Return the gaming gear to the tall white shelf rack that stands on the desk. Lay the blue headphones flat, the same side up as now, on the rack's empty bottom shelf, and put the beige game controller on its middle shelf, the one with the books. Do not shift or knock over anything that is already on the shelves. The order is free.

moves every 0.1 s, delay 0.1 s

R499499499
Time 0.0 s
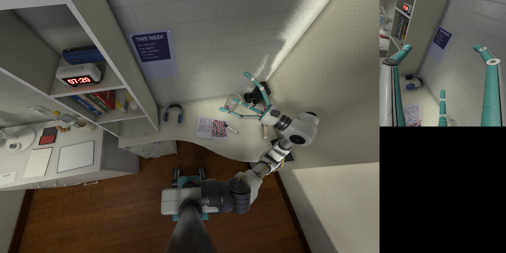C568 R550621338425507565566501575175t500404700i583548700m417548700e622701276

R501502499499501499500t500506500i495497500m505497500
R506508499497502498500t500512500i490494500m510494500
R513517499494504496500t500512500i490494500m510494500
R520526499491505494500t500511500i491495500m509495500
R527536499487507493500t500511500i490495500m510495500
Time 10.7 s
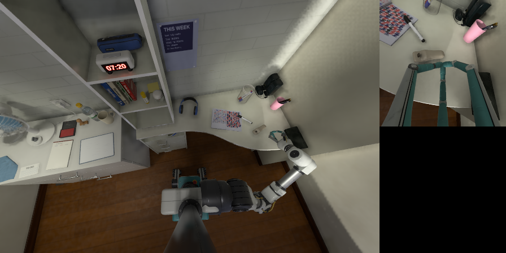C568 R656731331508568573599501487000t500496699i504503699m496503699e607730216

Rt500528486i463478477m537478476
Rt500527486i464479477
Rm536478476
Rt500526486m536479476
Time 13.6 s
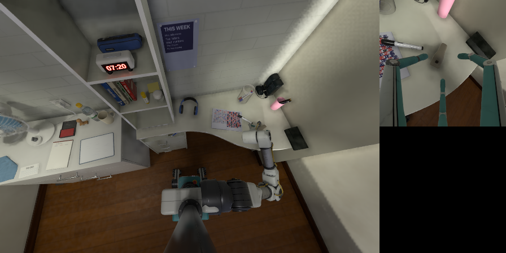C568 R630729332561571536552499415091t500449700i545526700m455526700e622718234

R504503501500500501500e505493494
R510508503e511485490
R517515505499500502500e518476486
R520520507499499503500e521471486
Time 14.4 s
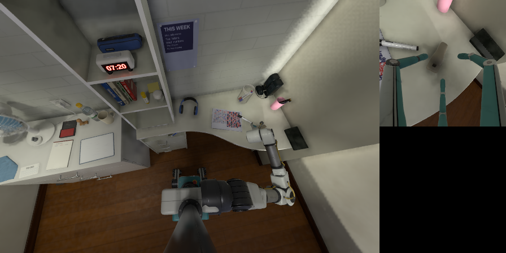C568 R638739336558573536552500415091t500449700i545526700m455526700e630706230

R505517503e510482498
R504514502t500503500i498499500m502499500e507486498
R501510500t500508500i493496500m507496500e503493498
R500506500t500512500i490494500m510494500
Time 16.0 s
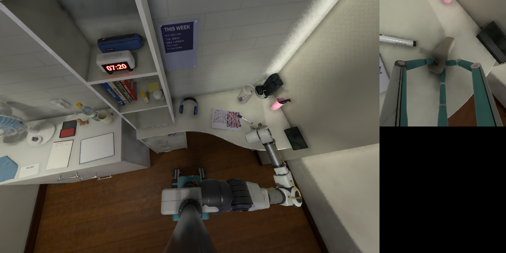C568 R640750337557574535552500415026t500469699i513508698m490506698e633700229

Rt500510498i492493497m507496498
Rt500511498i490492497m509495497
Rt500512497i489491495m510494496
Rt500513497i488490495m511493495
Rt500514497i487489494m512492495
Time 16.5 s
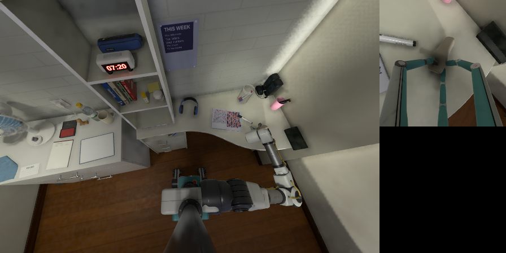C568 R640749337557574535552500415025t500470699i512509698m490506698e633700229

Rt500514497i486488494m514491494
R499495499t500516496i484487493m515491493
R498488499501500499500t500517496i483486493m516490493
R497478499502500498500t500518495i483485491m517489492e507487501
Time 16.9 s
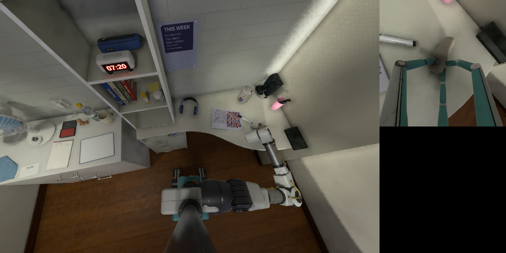C568 R640749337557574535552500415024t500470699i511509698m491506698e633700229

R496469498502500497500t500519495i484483491e513474504
R496463498502500496500t500521494i484482491m515488492e513473505
R496461498502500496500t500522494i483481490m514488493e510478504
R496464498502500496500t500523493i481480489m514487492e507485502
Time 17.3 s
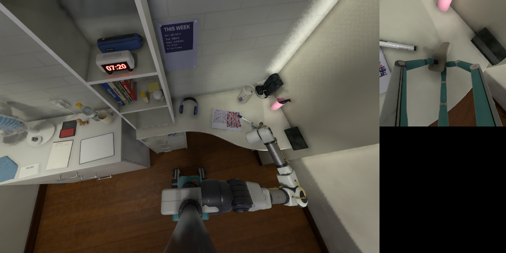C568 R640741337559572537552500415020t500471699i509509698m496506696e637693230

R497470498502500497500t500525493i480478488m515486492e506485502
R497479498t500526492i479477487e505487501
Rt500527492i478476487m516485491e503491500
Ri477475486m517484491
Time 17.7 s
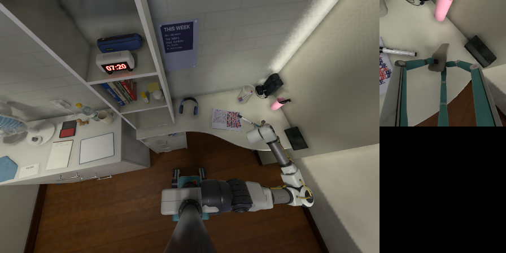C568 R639730336562569538553500415019t500471699i509509698m496505696e639688231

Rt500528491i476474485m518483490
Rt500530490i475473483
Rt500531490i474472482m518483489
Rt500531490i473481484m522485487
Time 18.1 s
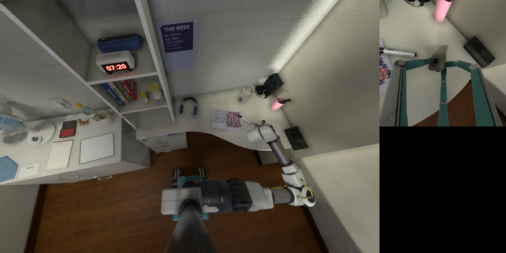C568 R639730336562569538552500415014t500471698i506506697m500503694e639687231

Rm522486486 B499504503
Ri474481484 B497512508
R498497499501500499500t500531490 B494523513
R495495499 B492533519
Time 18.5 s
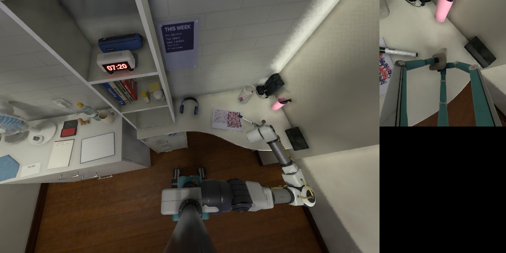C568 R638730336562569538552500415013t500472698i504508696m500502694e637686231

B490541524
B488548529
B485555533
B483560537
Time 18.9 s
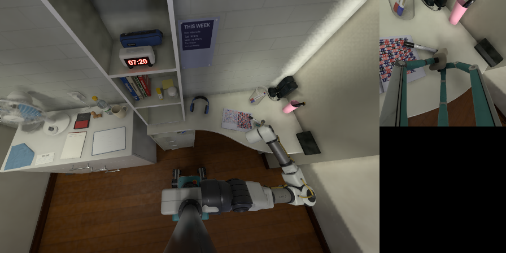C568 R636729336562568539553500415013t500472698i504508696m500502694e637686232

B482564539
B481567541
B481570543
B480571544
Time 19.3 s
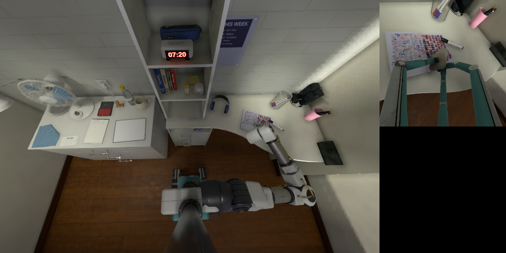C568 R637729336562568538552500415013t500472698i504508696m500502694e638686232

B480571544
B480569542
B482566540
B483561538
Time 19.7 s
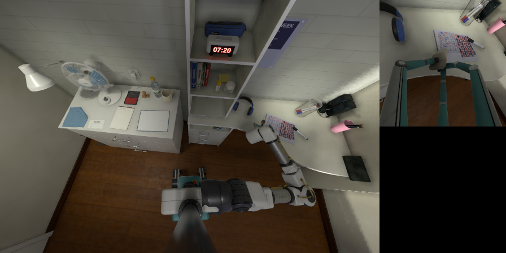C568 R639729336562568538552500415013t500472698i504508696m500502694e639686231

B485556535
B487550530
B489543526
B491534521
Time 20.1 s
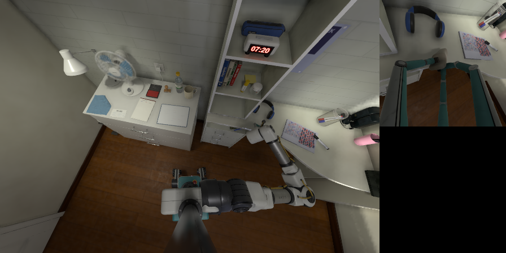C568 R640729336562568538552500415013t500472698i504508696m500502694e640687231

B493525516
B496516510
hold
hold
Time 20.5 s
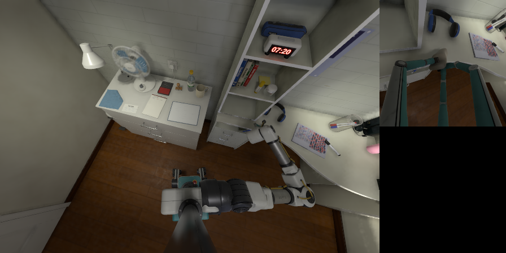C568 R641729336562568538552500415013t500472698i504508696m500502694e642687231

hold
hold
hold
hold
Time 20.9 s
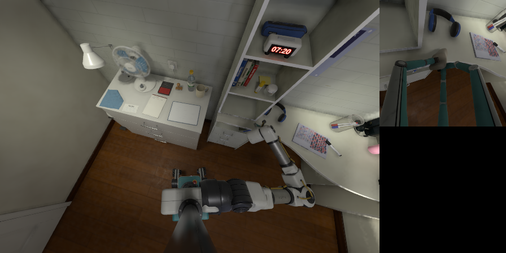C568 R640730336562568538552500415013t500472698i504508696m500502694e639687231

hold
hold
Rt500530490m523484486
hold
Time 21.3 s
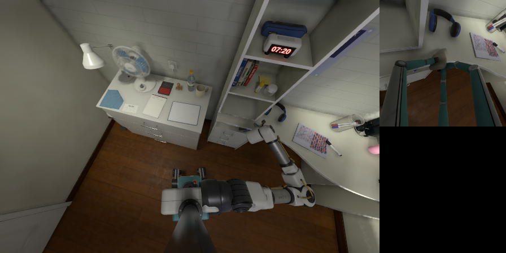C568 R639730336562568538552500415013t500472698i504508696m500502694e639687231

hold
R495491499500498500500
R491482500499496499500
R485470501498494499500
R481460502498492498500
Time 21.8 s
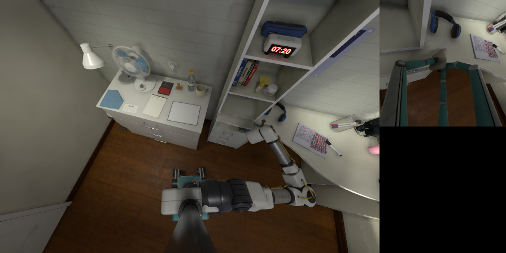C568 R637727336561568540555500416013t500472698i504508696m500502694e639686231

R475449502498490498500
R471442502497488498500
R467438502497488498500
R465437502497488498500
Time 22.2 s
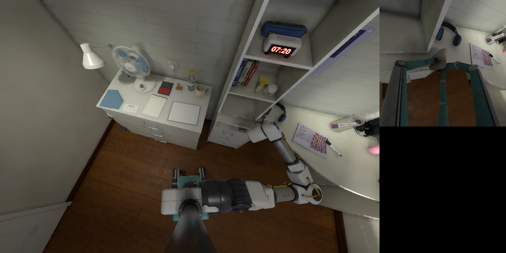C568 R629710338558568545564496423013t500472698i504508696m500502694e641679236

R463438501498489497500
R461438500498490497500t500530491m524484485
R459440499499491497500
R456442499500493497500m522485487
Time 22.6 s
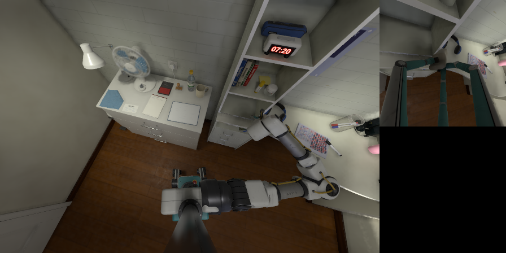C568 R617690339554568550573492432013t500472698i504508696m500502694e644659244

R453446500502494496500e484417519
R450449502503496495500e476417523
R447455510506496494500
R447461519508495493500
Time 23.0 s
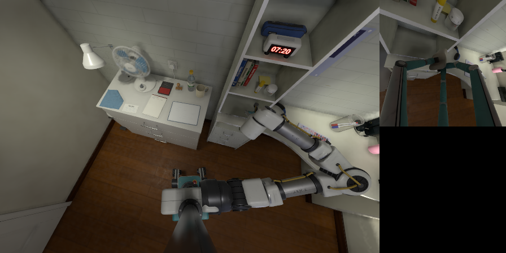C568 R602672340554564555577489437013t500472698i504508696m500502694e639628251

R448469531511494493500
R453476538513493492500
R460484540513492493500e467470533
R468489538513493494500e475483529
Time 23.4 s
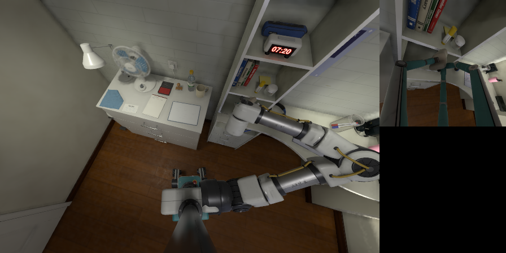C568 R586661351555552565580490441013t500472698i504508696m500502694e624604263

R477493530510494496500
R485495521508496497500
R491497512505497498500
hold
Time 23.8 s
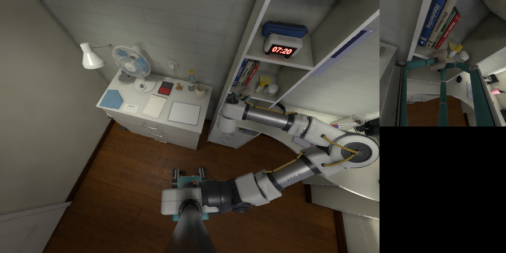C568 R579659361553542574583492445013t500472698i504508696m500502694e616598272

Rt500529491m523484486
hold
hold
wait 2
R498498498
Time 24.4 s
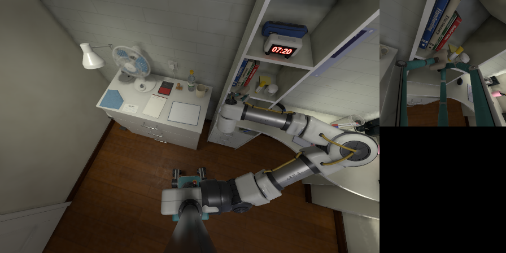C568 R578659362552541575584492446013t500472698i504508696m500502694e615598273

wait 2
R502500500500499498500
R505502502499498495500
R510505505498497491500
R513506507497496488500
R515507509497496486500
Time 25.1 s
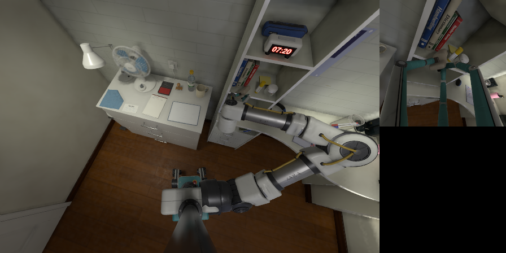C568 R580659363553539575584488447013t500472698i504508696m500502694e615598273

R516508510497496486500
R517509510497496486500
R517509511497496486500
R518509513497496486500
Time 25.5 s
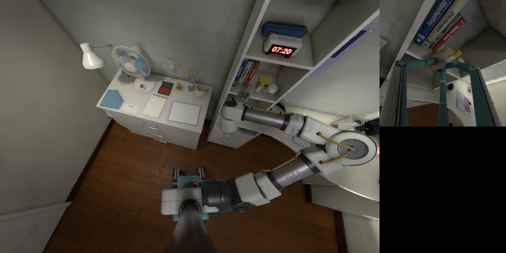C568 R586662367555534576583472452013t500472698i504508696m500502694e616599273

R520509515497496487500
R521509519497497489500e507511503
R521509520498498492500m524484485
R520508522499499494500
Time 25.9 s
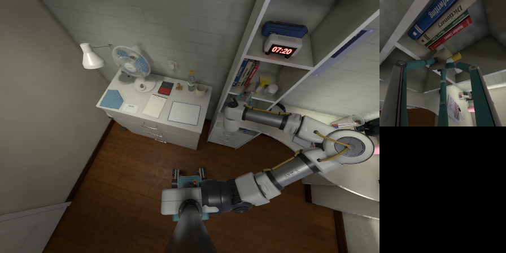C568 R593665372556528578580458457013t500472698i504508696m500502694e617600274

R518507521499499496500
R517507519499499497500
R514508516
R511509512
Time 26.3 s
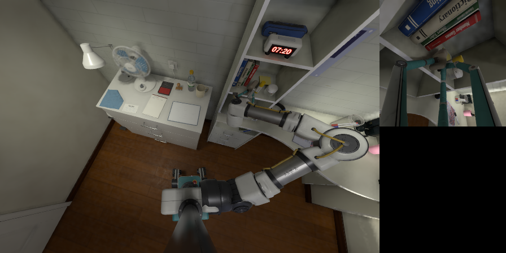C568 R599669380557527578578453459013t500472698i504508696m500502694e618603275

R508509509501500499500
R505509506
R504507504
R502504502
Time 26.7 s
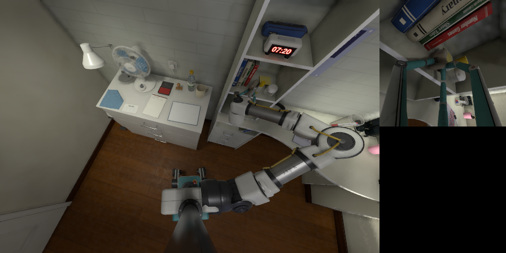C568 R603673384557526578578452459013t500472698i504508696m500502694e618605277

R500501501500500500500
hold
hold
hold
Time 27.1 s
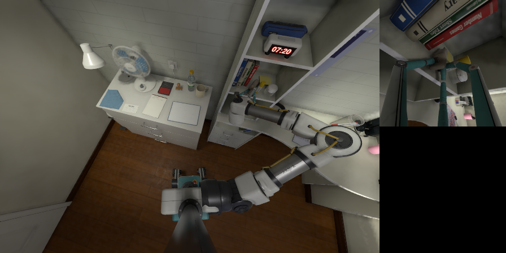C568 R604674385557526578578452459013t500472698i504508696m500502694e618606278

R499499498
Rt500514497i487489493m513491493
Rt500499500i500500501m500500501
Ri501500500m499500500
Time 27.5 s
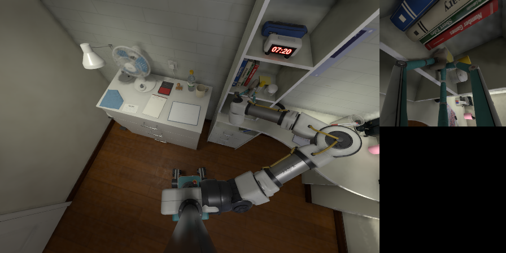C568 R604674385557526578578452459014t500471699i504508696m500502694e618606278

R499499499t500499500i501500500m499501500
Rt500499500i501500499m498501500
Rt500498500i501500499m497501500
Rt500491500i513504501m483508503
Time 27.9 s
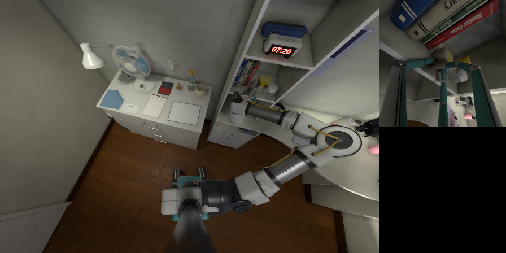C568 R604674385557526578578452459019t500469699i507511697m498504694e618606278

Rt500487500i520507502m470514504
Rt500491501i522507503m466516505
Rt500499501i513504502m482509503
Rt500504500m498501501
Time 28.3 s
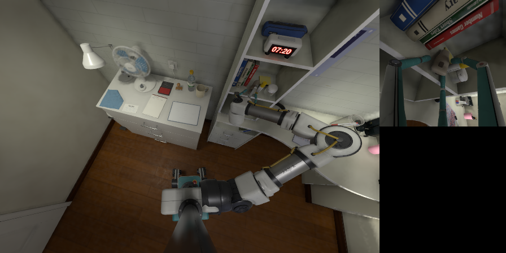C568 R604674385557526578578452459063t500457699i527517699m467519699e618606278

Rt500505500i501499500m505497500
Rt500504500
Rt500504500
R499497499t500504500
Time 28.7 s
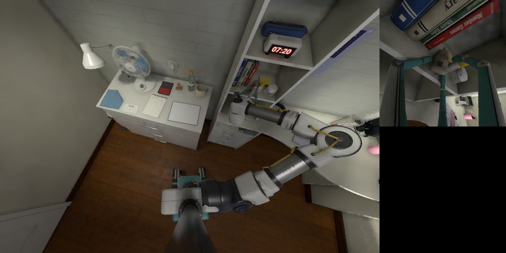C568 R604674385557526578578452459058t500463699i530517700m470517699e618606278

hold
R499496499t500501500
hold
R498497499
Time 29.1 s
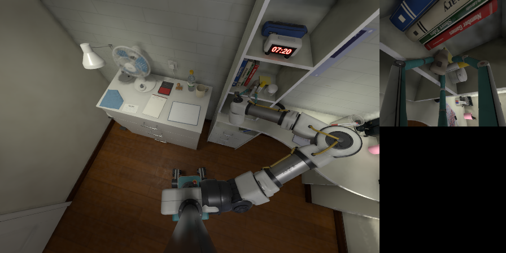C568 R604673385557526578578452459056t500466699i530517700m470517699e618606278

hold
R496498497
R492497493
R487496487
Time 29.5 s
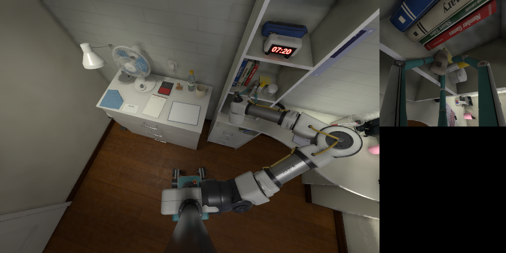C568 R603673385557526578578452459056t500466699i530517700m470517699e618606278

R483494483500500501500
R480492478500501503500
R478488474500502506500
R475484469500503510500
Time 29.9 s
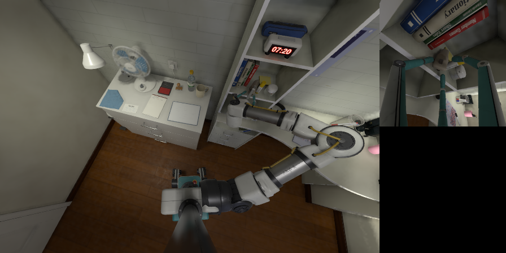C568 R598672379557527578578453459056t500466699i530517700m470517699e617604277

R474479466501504514500
R475479465501504515500e510499481
R478480467501504514500
R482484473500504512500
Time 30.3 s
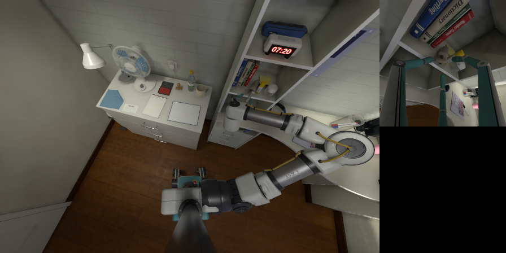C568 R590666368555535576583466455056t500466699i530517700m470517699e618601273

R486487480500503509500
R490491487500502506500
R494495493
hold
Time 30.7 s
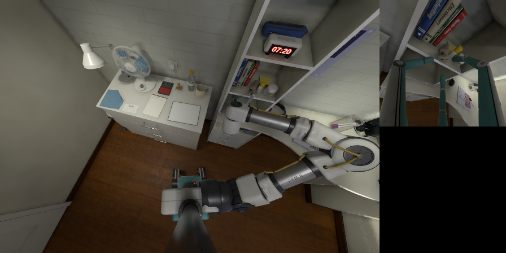C568 R586663362554540574584475453056t500466699i530517700m470517699e619600269

hold
hold
R506501498498501502500t500497500i502502500m498501500
R514505497497501504500t500493500i506504500m494503500
R527509495495502508500
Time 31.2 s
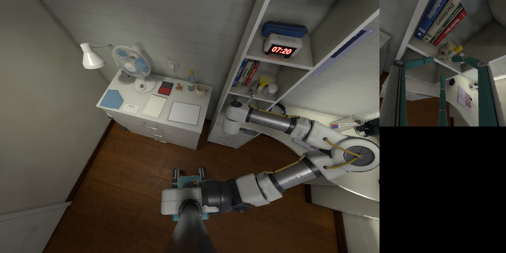C568 R586663361554541574584475452057t500465699i530517700m470517699e620600269

R537514494493502511500
R547518492491503513500e547564461
R554522491490503513500
R558524490491504512500
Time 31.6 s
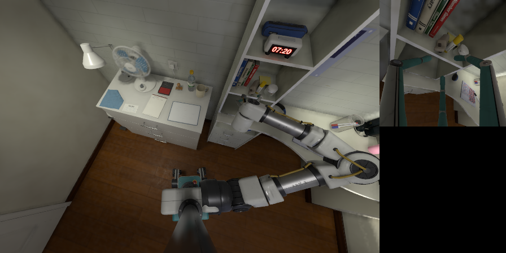C568 R597668360550552569586481452069t500459699i536521700m464520699e631613259

R559525490492504511500
R558526489493503509500
R558527489494502508500e511617478
R558529488495502506500e500615481
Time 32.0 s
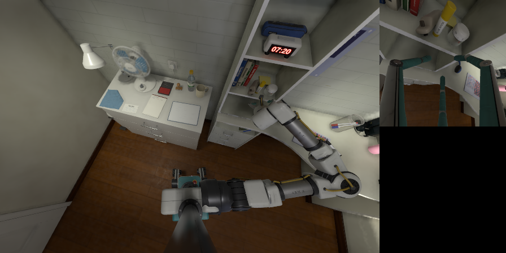C568 R616677356545565561586488450069t500459699i536521700m464520699e643643247

R559529487496502504500
R559529487
R559530489
R559531493500501500500
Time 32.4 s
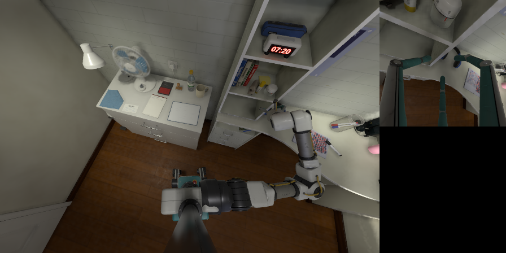C568 R635688352540571557586491450069t500459699i536521700m464520699e641678241

R559532496502501500500
R559532500503500500500
R558532503504499499500
R558532506505499499500
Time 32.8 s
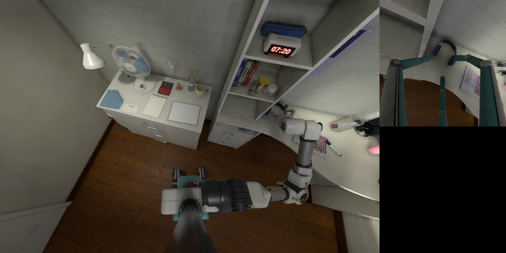C568 R656699351540571558586493449069t500459699i536521700m464520699e636694234

R557533508506499499500
R556533510507499499500
R553532511507498499500e490519501
R547529511507498500500
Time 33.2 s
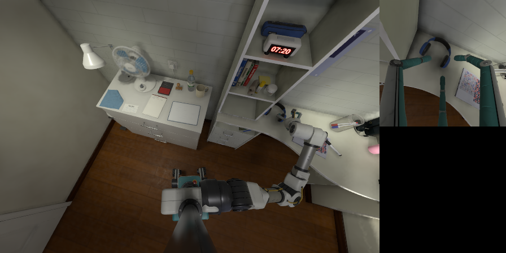C568 R675711354539568562587495451069t500459699i536521700m464520699e632701230

R540524510506498500500
R530518508505499500500
R522512505504499499500
R512506502
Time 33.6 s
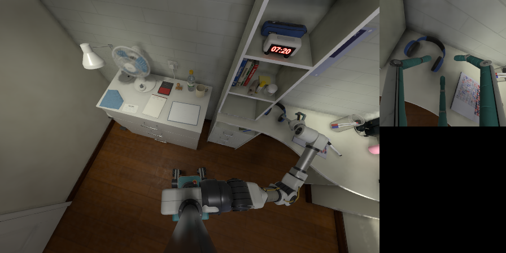C568 R690719358537564568588499453069t500459699i536521700m464520699e630705231

R505502500
hold
hold
hold
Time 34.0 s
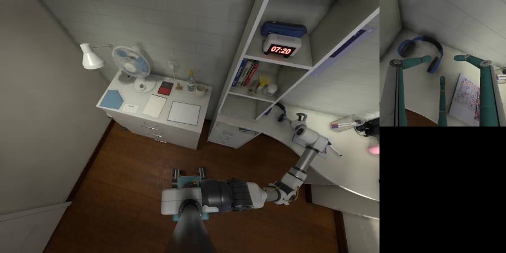C568 R693721359537562569588499453069t500459699i536521700m464520699e630706232

hold
hold
R498497500
hold
hold
R499498499
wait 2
R500505502
